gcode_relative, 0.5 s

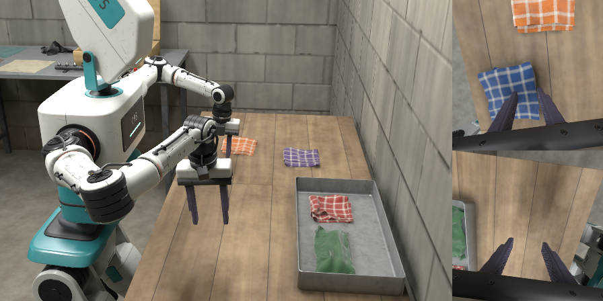R 384 -178 162, 7 14 -99, -100 -2 -7, 66. L 321 426 32, -6 0 -100, 100 5 -6, 46. Base. Camera 571 -1337 876, -12 91 -41, 99 13 0

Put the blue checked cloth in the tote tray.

T2 G91 G1 X1.2 Y-0.1 Z-17.1 A0.1 B0.1 C0.0 S42.8
